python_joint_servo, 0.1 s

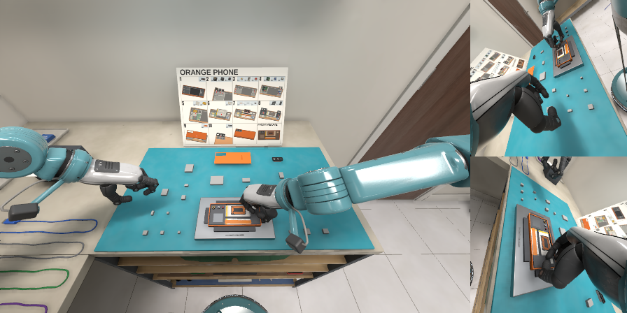R joints 100 41 -109 137 45 -54 58, 365 -55 37, 0 -1 -100, 60 80 -1, 0, tips 18 34 107, 19 53 108, 6 43 74. L joints 124 82 -120 132 101 -48 -21, 382 246 95, 0 0 -100, -43 90 0, 14, tips 17 -27 106, 18 -67 108, 6 -43 74. Torso joints 261. Base. Head 0 46. Camera 168 0 466, 70 0 -72, 0 -100 0
right.servo_j([1.750, 0.716, -1.908, 2.397, 0.784, -0.934, 1.017])
right.gripper.move(0.000)
right.move_thumb(0.018, 0.034, 0.107)
right.move_index(0.019, 0.053, 0.108)
right.move_middle(0.006, 0.043, 0.074)
left.servo_j([2.162, 1.430, -2.095, 2.296, 1.764, -0.840, -0.369])
left.gripper.move(0.014)
left.move_thumb(0.017, -0.027, 0.106)
left.move_index(0.018, -0.067, 0.108)
left.move_middle(0.006, -0.043, 0.074)
torso.move(0.261)
base.move(0.000, 0.000, 0.000)
head.move(0.000, 0.800)

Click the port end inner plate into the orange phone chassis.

right.servo_j([1.712, 0.708, -1.897, 2.410, 0.715, -0.995, 1.119])
right.move_thumb(0.018, 0.038, 0.107)
right.move_index(0.020, 0.051, 0.108)
left.servo_j([2.159, 1.428, -2.097, 2.294, 1.762, -0.837, -0.369])
left.move_middle(0.006, -0.043, 0.075)
